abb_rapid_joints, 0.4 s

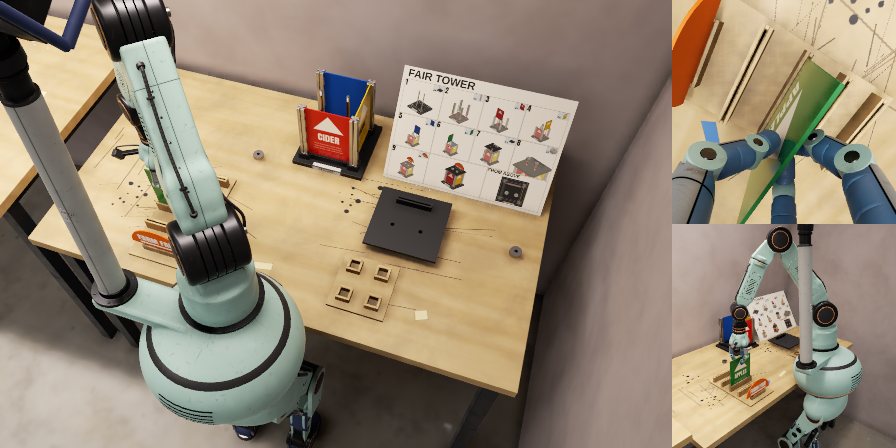R joints -47 25 128 -10 23 57, 247 282 149, 0 1 -100, 100 0 0, 6, tips 0 -12 147, 9 5 147, -10 5 147. Torso joints 304. Base. Camera -462 -406 1252, 53 20 -82, 33 -95 -2
MoveAbsJ [-47.2,24.6,128.2,-10.2,23.2,56.6], vmax, fine, tool0;
g_MoveTo 6.0;
Set_thumb [0.0,-12.0,146.9];
Set_index [8.6,5.1,147.4];
Set_middle [-9.7,5.4,147.0];
Set_torso [304.4];
Set_base [0.0,0.0,0.0];

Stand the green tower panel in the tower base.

g_MoveTo 4.6;
Set_thumb [0.0,10.0,134.3];
Set_index [-17.0,-10.2,127.4];
Set_middle [15.2,-8.7,128.1];
Set_base [0.0,0.1,0.0];
